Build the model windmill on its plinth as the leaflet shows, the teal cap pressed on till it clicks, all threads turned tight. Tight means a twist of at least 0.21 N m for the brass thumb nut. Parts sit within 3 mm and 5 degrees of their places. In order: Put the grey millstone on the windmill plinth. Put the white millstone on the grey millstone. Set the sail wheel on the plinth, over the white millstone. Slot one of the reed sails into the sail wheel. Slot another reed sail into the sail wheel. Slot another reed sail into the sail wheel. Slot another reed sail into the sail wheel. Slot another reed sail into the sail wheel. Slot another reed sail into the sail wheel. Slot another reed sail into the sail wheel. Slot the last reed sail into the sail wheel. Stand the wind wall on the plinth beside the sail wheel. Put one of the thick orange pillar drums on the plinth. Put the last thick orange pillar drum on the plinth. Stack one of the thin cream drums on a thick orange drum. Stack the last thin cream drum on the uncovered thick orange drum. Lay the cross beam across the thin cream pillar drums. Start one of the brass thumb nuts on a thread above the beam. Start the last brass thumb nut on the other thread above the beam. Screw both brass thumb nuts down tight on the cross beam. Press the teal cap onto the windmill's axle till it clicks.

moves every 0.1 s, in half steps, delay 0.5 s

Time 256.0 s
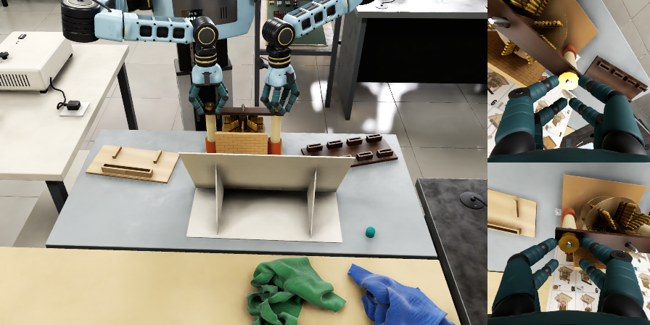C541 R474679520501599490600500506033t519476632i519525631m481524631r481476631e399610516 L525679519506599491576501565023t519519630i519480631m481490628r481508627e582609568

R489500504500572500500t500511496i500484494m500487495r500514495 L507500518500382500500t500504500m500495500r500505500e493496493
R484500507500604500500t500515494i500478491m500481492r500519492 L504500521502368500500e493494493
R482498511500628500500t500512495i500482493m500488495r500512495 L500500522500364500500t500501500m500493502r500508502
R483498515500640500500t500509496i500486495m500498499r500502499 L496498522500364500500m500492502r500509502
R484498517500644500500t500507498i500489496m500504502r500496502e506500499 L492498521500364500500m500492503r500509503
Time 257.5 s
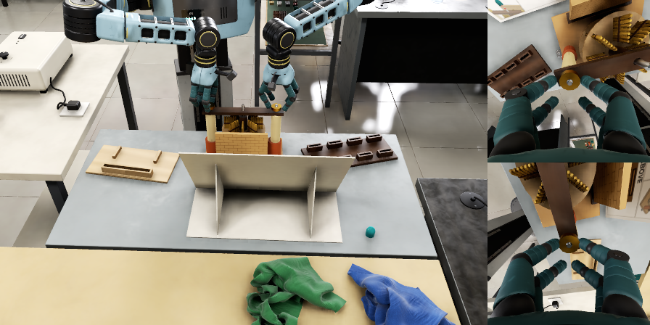C541 R470679527491599505454500411023t518481631i519520631m481511628r481490628e400610516 L523679526501599510401500511033t519524631i519475631m481476631r481524631e581608567

R518498502500646500500 L487498485500364500500
R517498497500646500500 L491498484500364500500
R516498493500644500500 L495498483500364500500
R513498488500644500500t501510497i500485495m500497499r500503499 L499498484500362500500e500490502
R511498486500644500500t501511496i499484494m500496498r500504498 L503498484498362500500
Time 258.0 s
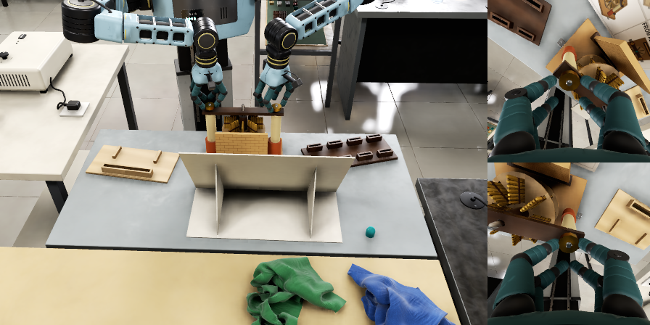C541 R473679529499599510401500488023t518481631i519520631m481509627r481492627e399610516 L519679525493599507431500428033t519524631i519475631m481476631r481525631e582609568

R505498485498646500500r500504498 L507498485498364500500
R502498482498646500500m500498499r500502499e505478503 L511498486498364500500
R497498483500646500500t500510497i499485495m500499500r500501500 L515500489500364500500
R493498482500644500500 L516500493500364500500
R489498484500644500500 L515500497500364500500e495490495
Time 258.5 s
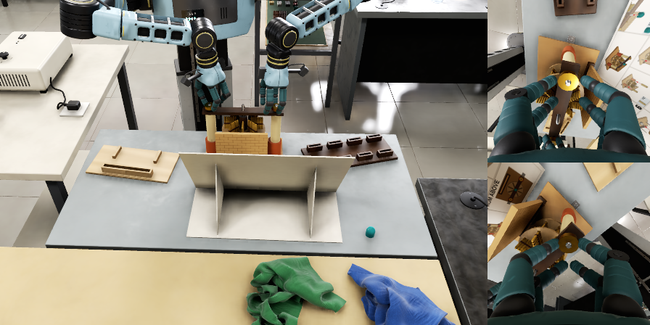C541 R477679527508599506443499582023t518481631i519520631m481509627r481492627e398608517 L518679521490599498526500403033t519524631i519475631m481475631r481525631e582607569

R484498487500644500500 L516498501500364500500e491490492
R485498491500620500500i500486495m500500501r500500499 L514498503500388500500e495492495
R489498496500574500500t500509497i500487495r500499500 L509498504500430500500e495494495
Rm500501500
Rt500508498i500488496m500501500r500499501
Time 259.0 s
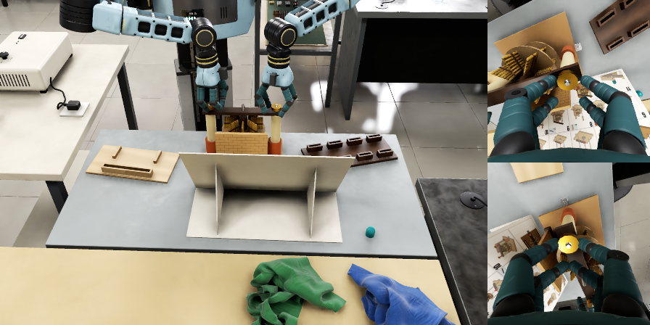C541 R477679523509599495546500589023t519481631i519519631m481507626r481493627e399604517 L521679518497599490596500472033t519524631i519475631m481475631r481525631e582605569

Rr500499501
hold
R500498502500496500500t500506498i500490497 L498498502500502500500t500496500i500505500m500505500r500496500
R501498504500480500500t500502499i500497499 L498498502500506500500
R505498505500458500500t500499500i500501500m500501500r500499500 L496498501500514500500t500496500i500505500r500496500
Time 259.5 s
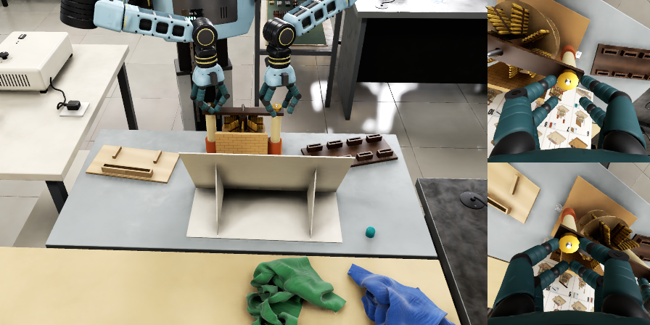C541 R475679520505599491590500543023t519481631i519520631m481508627r481492627e400602517 L524679518503599490595500532033t519524631i519475631m481475631r481525631e581604568

R508498510500424500500t500497500i500503500m500503500r500497500 L494500501500534500500t500499500i500500499m500503500r500496500
R509498514500394500500t500496500i500504500m500505500r500495500 L489500502500556500500t500496499i500509497m500507498r500494498
R509498518500374500500r500496500e494510499 L485500503500588500500t500487495i500522492m500519492r500482493
R506500520500366500500t500498500i500501500e494510499 L483498505500616500500t500479491i500533485m500529485r500472486
R504500521500364500500t500499500m500506502r500494502e492510498 L480498506498636500500t499479491i500532484m500525486r500475487
R500498520500364498500m500508503r500492503 L482498511498644500500i500531485m500515492r500484492
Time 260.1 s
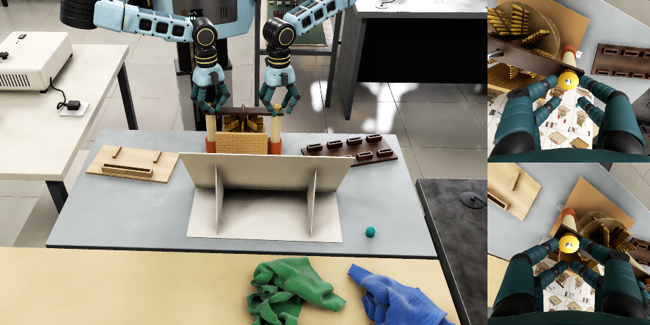C541 R476679521506599492583500556026t519479631i519522631m481509627r481491627e400603517 L524679518503599490596500527027t519521631i519478632m481480631r481521631e581604568

R496498522500362498500m500508503r500491503 L483498515500646500500t500482493i500528487m500512494r500488494e502506500
R492500521500362500500m500507502r500493502 L486498518500644500500t500484494i500526489m500510496r500490496e500506498
R488500518498362500500 L490498520500644500500t500485495i500524490m500508496r500492496e500506498
R486500518500364500500m500503501 L495498524500644500500t500486495i500522491m500507497r500493497e500508498
R483500513500364500500r500498500 L499498524500646500500t500487496i500521492m500505497r500494497e499508496
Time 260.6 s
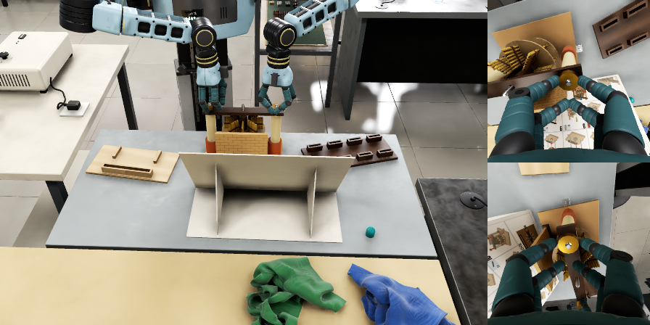C541 R478679524510600499513500599033t519476631i519524631m481514627r481486628e399604517 L521679518496599491593500463021t519519630i519481630m481495625r481506625e581605569

R480498510500364500500 L504498523500646500500t500488496i500519493m500504498r500496498e499506496
R478498506500364498500 L508498522500646500500t500489497i500518494m500503499r500497499e497508493
R479498502500364500500 L513498519500646500500i500516494m500502499r500498499e494506491
R480500498500364500500 L515500515500644500500t500489497i500515495e494504491
R483500495500364500500 L518500512500644500500t500490497i500514495m500501500r500499500e495502493
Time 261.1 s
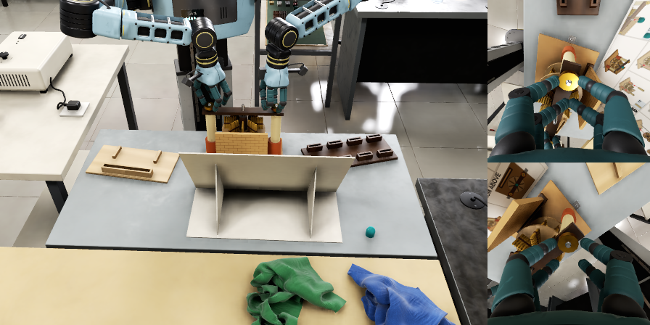C541 R476679528506599508422500563033t519475631i519524631m481523631r481477631e398608517 L518679522490599499511500401022t519519630i519481631m481495626r481507626e582607569

R484500491500364500500 L519500508500644500500t500491497i500513496m500500501r500500501e495502493
R486500487500364500500 L520500504500646500500i500512496m500499500r500501500e499504496
R489500484500362500500 L520498500500646500500t499492497m500499500r500501500e497502495
R493498482500362500500 L519498496500646500500t499493498i500511497m500498500r500502500e495498495
R497498483500364500500 L516498491500644500500
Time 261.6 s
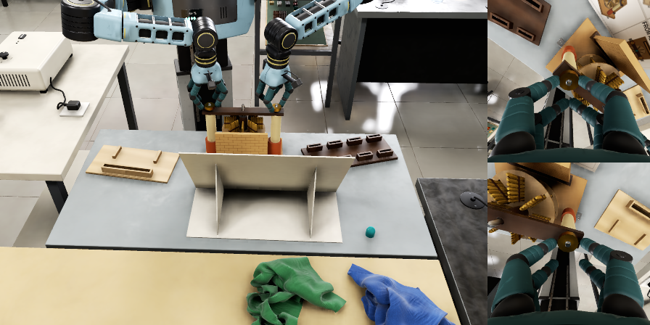C541 R471679529496599509410500457033t519475631i519524631m481524631r481475631e399610516 L520679526495599510412500453022t519520631i519481631m481494627r481507627e581608567

R501498484500364500500 L515500487500644500500t500490498i500513496m500501500r500499500
R505500485500364500500 L511500484500644500500t500489497i500515495m500503499r500496499
R509500485500364500500 L507500483500644500500m500504499
R513500486498364500500e498496500 L502500482500644500500t500491497i500513496m500501500r500499500e498498500
R515498489498364500500e498494502 L498500481500646500500t500493498i500511497m500498501r500502501e502494502
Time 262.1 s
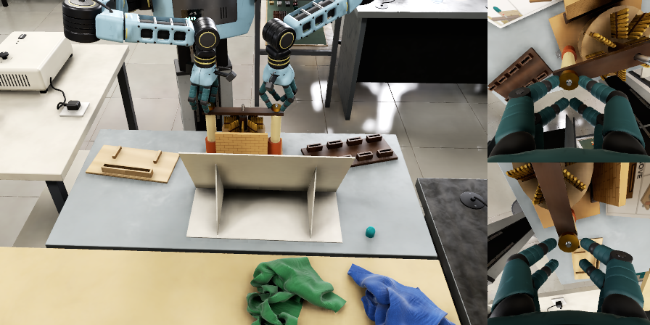C541 R469679525490599501490500400033t519475631i519524631m481524631r481475631e400610516 L525679526506599509418500557023t519520631i519480631m481492627r481509628e581608567

R516498493500364500500e496496501 L493500482498646500500t500494498i500509497m500496501r500504501
R517498497500370500500e494500501 L491498484498638500500t500495499i500507498m500495502r500505502
R513500498500408500500 L492500490498596498500t500496499m500495502r500505502
L495500495500550498500t500495499m500498501r500503501
Li500509498r500501500
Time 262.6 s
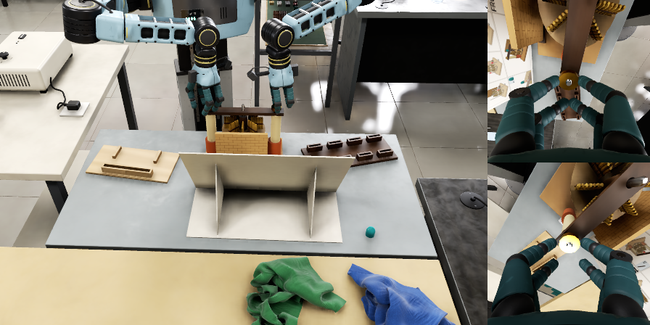C541 R470679521493599493573500432033t519475631i519524631m481524631r481475631e400610516 L527679522510599500500500600023t519519631i519480631m481493627r481508627e581609567

L500500502500504500500r500499499
Lt499494498
L500500502
R497498504500502500500t500505500i500495500m500495500r500504500 L502500502500490500500t500497499i500504499
R497498504500508500500 L503500505500470500500t501500500i500501500r500501500
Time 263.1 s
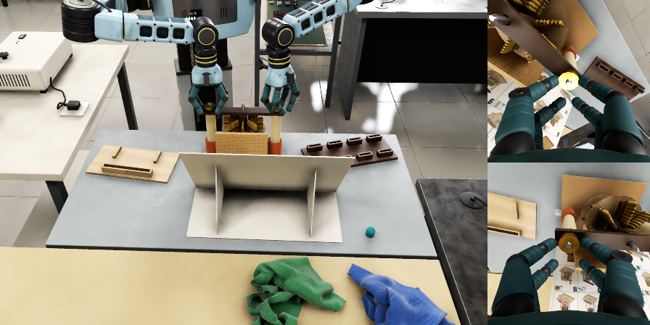C541 R474679520500599490600500505033t519475631i519524631m481524631r481475631e399610516 L525679519507599492575500566023t519520631i519480631m481488629r481513629e582609568

R496498501500522500500t500505500i500495500m500495500r500504500 L505498507500442500500t501503500i500498500m500498500r500503501
R494500501500542500500t500499500i500501500m500497500r500504500 L506498511500412500500t500505500i500496500m500495500r500505501
R489500504500572500500t500508497i500487495m500489496r500511496 L505500515500390500500t500505500i500496499m500494500r500506500
R484500507500604500500t500517494i500474489m500477490r500522491 L504500519500380500500m500496500r500504500
R482498511500628500500t500522491i500467484m500471485r500528486 L500498520500376500500t500501500i500499500m500494501r500505501e497498495
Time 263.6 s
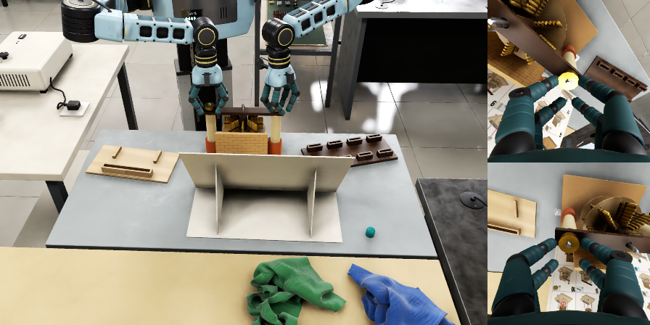C541 R473679520501599490600500506029t519478631i519523631m481522631r481477631e399610516 L525679519507599492575500567024t519519631i519479632m481488629r481512629e582609568

R481498515500640500500t500519492i500470486m500480489r500519490 L498498522500376498500m500494501r500505501e497496495
R484498517500644500500t500518493i500472488m500488494r500512494 L494498521500376498500t499499500i500501500m500494501r500505501e497496495
R488498520500646502500t500515495i500476491m500492497r500508497 L492498519500376500500m500496501r500504501e496496497
R491498523500646502500t500513496i500479492m500495498r500506498 L489498516500376500500m500497501r500503501
R497498524500646500500t500512496i500481493m500497499r500504499e502498500 L487500514500376500500
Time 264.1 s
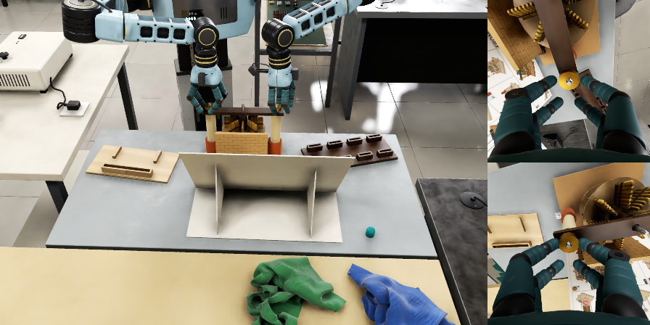C541 R472679520497599491595500468023t519481630i519520630m481510628r481489628e399610516 L527679521510599498522500598034t519525631i519475631m481483629r481518629e581609567

R502500523500644500500t500510497i500484495m500499500r500501500e500498500 L484500511500376500500
R504500521500644500500t500508498i500486496m500502501r500499501e496496501 L482500511500376500500
R508500520500644500500t500506498i500489496m500503501r500497501 L480498506500374500500
R513500517500646500500i500490497m500504501r500496501 L481498504500374500500
R516500513500646500500t500505499i500492498m500505502r500495502 L480498498500376500500
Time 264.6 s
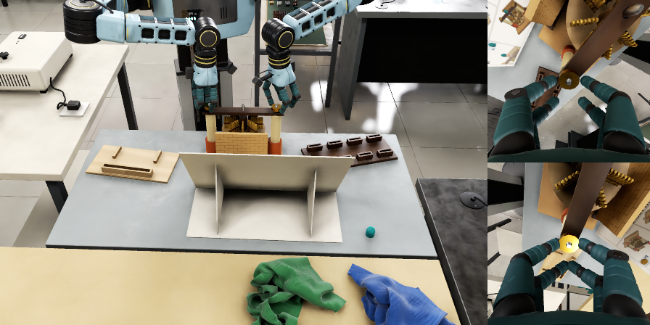C541 R469679524489599500506500400022t518481630i519520631m481505626r481493627e400611516 L526679525507599508428500569033t518524631i519475631m481476631r481524631e581609567

R516500509500646500500 L480498496500376500500e502496502
R517500505500644500500t500506498i500490497m500501500r500499500 L481498492500376500500e498492500
R518500502500644500500t500507498m500499499r500501499 L485498491500376500500
R517500497500644500500 L488500489500376500500
R516500493500646500500i500490497e500488502 L490500488500376500500
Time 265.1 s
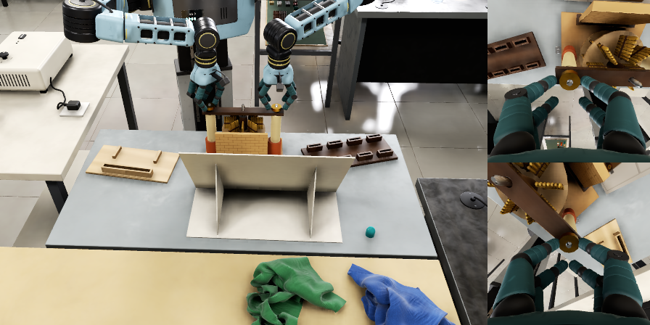C541 R471679528494599508421500439023t518481631i519520631m481508628r481490628e399610516 L522679526499599511400500492033t518524631i519475631m481476631r481524631e581609567

R513500488500646500500t500508498i500488497m500498500r500502500e502484502 L493500486500376500500
R509498485500644500500i500488496m500497499r500503499e502484502 L495498485500376500500
R505500485500644498500e501482504 L499498484500376500500
R502500482500644500500i499489497m500499500r500501500e504486503 L503498484500374500500
R498500481500646500500t501507498i499491497m500502501r500498501e504484503 L507498485500374500500
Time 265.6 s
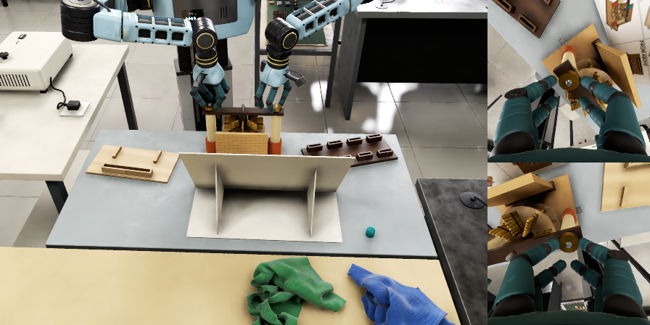C541 R475679529504599509409500541023t518480631i519520631m481510628r481488628e398609516 L519679524491599506447500415033t518524631i519475631m481476631r481524631e582608568

R493500482500646500500t501506498i499492497m500503501r500497501 L509498487500376500500
R489500484500646500500i499493498m500504501r500496501 L510498490500376500500e493486495
R484498487500646500500t500505499i499493498r500496501 L514498493500376500500
R485498491498620500500t500507498i499491497m500501500r500499500 L511498496500398500500
R491500496498572500500t500509497i499488496m500496499r500504499 L506498499500438500500
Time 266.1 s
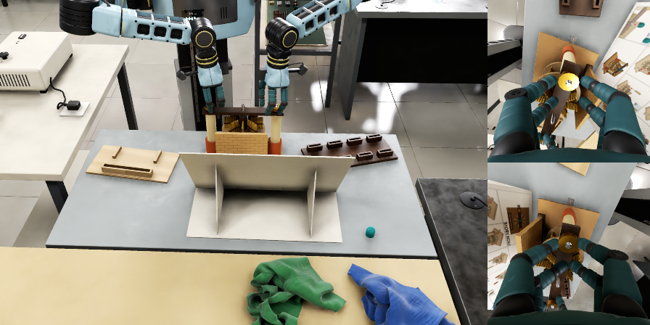C541 R478679524510599500504500600023t518480631i519519631m481508628r481491628e399605517 L519679520490599495545500411033t518524631i519475631m481476631r481524631e582607569

Ri499487496
R498500502500508500500t500507498i499489497m500498500r500502500
Rt500504499i499493498m500504501r500496501
Ri499494499m500506502r500494502 L500500502
Ri499494498
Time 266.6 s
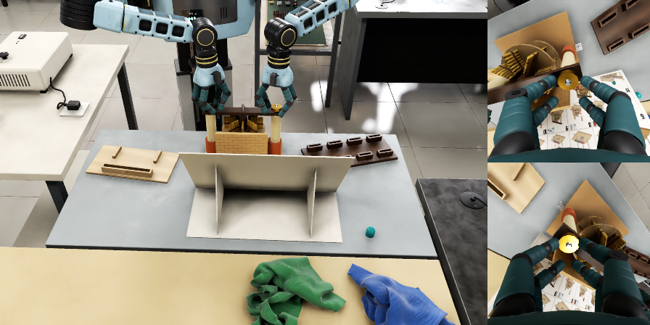C541 R476679521505599491587500549023t518481631i519520631m481511628r481487629e400602517 L521679518497599490597501476033t518524631i519475631m481476631r481524631e581605569

Ri499494499
R500498502500490500500t500502500i500497499m500499500r500500499 Lt500495500i500505500m500505500r500495500
R503498505500472500500t500499500i500499500m500498499r500502499 L498498502500504500500
R507500507500440500500t500498500i500502500m500500499r500500499 L495498503500512500500t500495500i500505500m500505500
R510500512500402500500t500496500i500504500m500503500r500497500 L495498503500520500500t500495500i500501500m500505500r500496500
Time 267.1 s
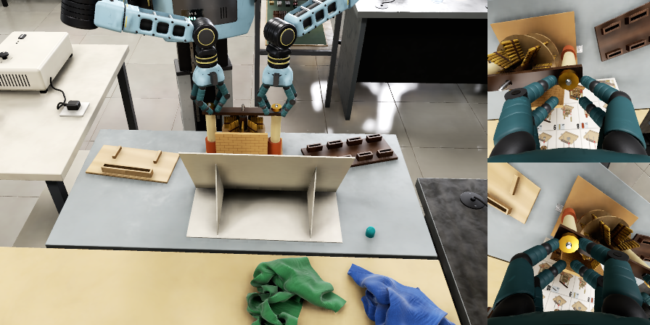C541 R475679521504599490590500543024t518480631i519520631m481512629r481486629e400602517 L522679518498599490598500482033t518524631i519475631m481476631r481524631e581605569

R509500516500372498500t500496500i500504500m500505500r500496500 L493500503500536500500t501500500m500505500r500496500
R508498520500358498500 L491500504500554500500t500496499i500507498m500505499r500495499
R504498521500354498500t500500499i500501500m500506501r500495501e494514499 L488500508500582500500t500487495i500521492m500517493r500483493
R500500522500354500500t500501500m500507502r500495502e494508499 L485500513498610500500t500479491i500533485m500527486r500473486
R496500522500354500500r500495502 L486500518498630500500t500477489i500535482m500527484r500473484
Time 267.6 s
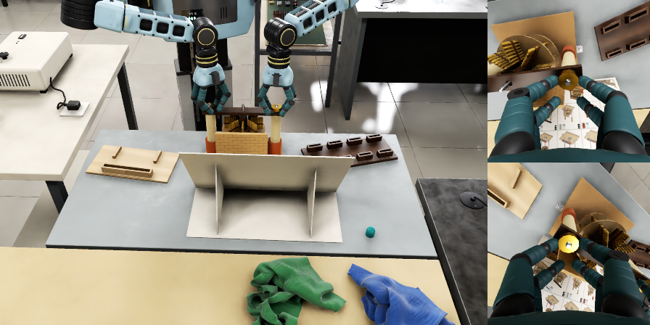C541 R476679521506599492579500562028t518478631i519522631m481512629r481486629e400603517 L521679518497599490598500478025t518520631i519478631m481481631r481520631e581605569

R491500523500354500500m500505501r500496501 L488498520500640500500t500476489i500535481m500520488r500480488e498502498
R488498520500354500500 L491498523500644500500t500477490i500534482m500519489r500481489
R484498519500354498500r500498500 L495498524500646500500m500518489
R481500515500352498500 L501498525500646500500i500534483r500482490
R480500510500352498500 L505498524500646500500
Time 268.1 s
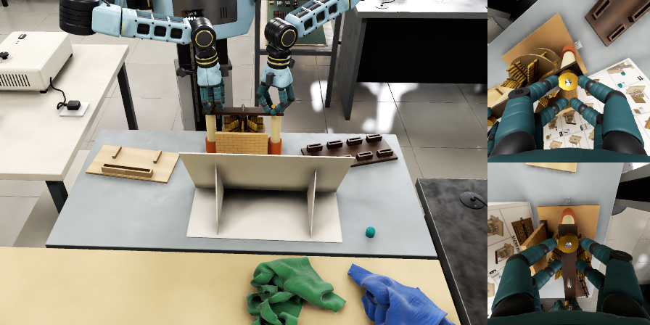C541 R478679525510599501496500600033t518476631i519525632m481519630r481480630e398606517 L520679519493599492578500437022t519518631i519480631m481495627r481506627e582606569

R479500504500352500500 L510498522500646500500t500478491i500533484m500517490r500483490e494504491
R480498500500354500500t500499500 L515498519500644500500i500532484e495500493
R480498496500354500500 L517498516500644500500t499479491m500516490r500484490e495500493
R481500492500354500500 L520500512500644500500i501531485m500516491r500484491e495502493
R484500489500354500500 L521500506500646500500i501530485m500515491r500485491e495502493
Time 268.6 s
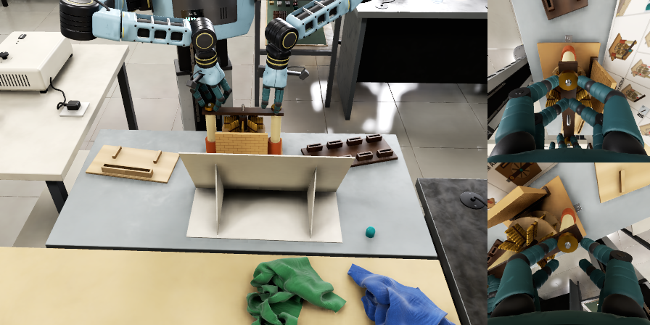C541 R475679529503599510405500532033t518476631i519525632m481524631r481476631e398610516 L518680523490599503472500404021t519518631i519481631m481495627r481506627e582608568

R489500485500354500500 L522498502500646500500e495502493
R493498482500354500500 L521498498500646500500e497500495
R498498481500352500500 L520498494500646500500t501480492i501530486r500485492e497500495
R502498482500352500500 L516498489498646500500e498502498
R505500483500352500500 L513498486498644500500e500500500
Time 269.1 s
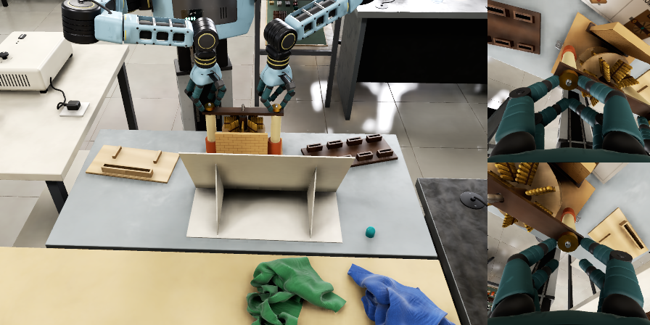C541 R470679528493599509422500438033t518475631i519525632m481524631r481476631e399611516 L521680526497599510405500469021t518519631i519481631m481495627r481506627e581609567

R509500484500354500500 L509498484500632500500e500498500
R513500486500354500500 L505498485500614500500t499480492i501529486m500514492r500486492
R512498490500380500500e494492501 L502498490500582500500i501529486
R507498495500426500500e494492501 L501498494500546500500i501529486
Li501529486
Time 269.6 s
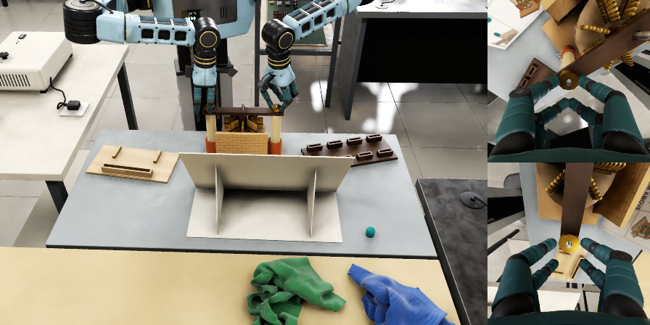C541 R469679524490599498520500402034t518475631i519525632m481524631r481476631e400611516 L525680525507599508429500571021t519519631i519481631m481495627r481506627e581609567

hold
hold
hold
R500500502500504500500t500505500i500494500m500495500r500505500 L500498500500504500500
R498500502500510500500 L500498500500508500500
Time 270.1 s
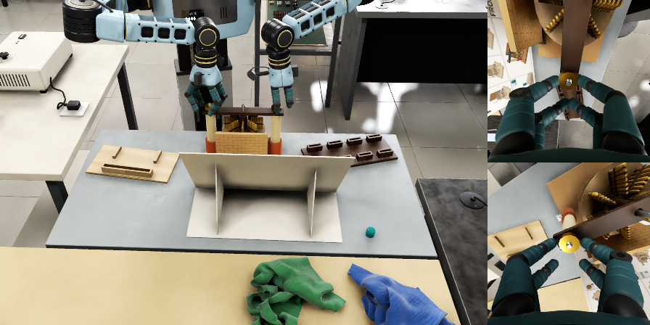C541 R472679521496599491592500461034t518475631i519525632m481524631r481476631e400610516 L527680522510599500499500600022t519519631i519480631m481495627r481506627e581609567

R497500504500516500500t500505500i500494500 L500498500500510500500i501529486
R495500503500526500500t500505500i500499499m500495500r500505500 L500498500500512500500i501529486
R493500505500544500500t500501500 L500498500500512500500i501529486
R490500508500566500500t500502499i500496499m500499500r500501500 L500498500500512500500i502529486
R489500512498598500500t500510496i500482494m500488495r500512495 L500498500500512500500i502529486
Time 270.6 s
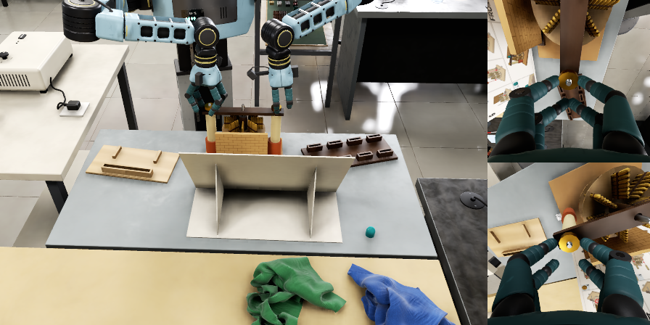C541 R471679521496599491592500461029t518477631i519523632m481522631r481478631e400610516 L527680522511599500501500600022t519519631i519481631m481495627r481506627e581609567

R489500516498622500500t500518492i500470487m500476488r500524488 L500498500500514500500i502529486
R492498521500638500500t500523489i500463480m500470483r500530483 L500498500500514500500i502529486
R494498521500644500500i500464481m500479488r500521488e500498500 L500498500500514500500i502529486
R500498522500648500500t500523490i500463481 L500498500500512500500i502529486
R504498523500648500500 L500498500500512500500i502529486
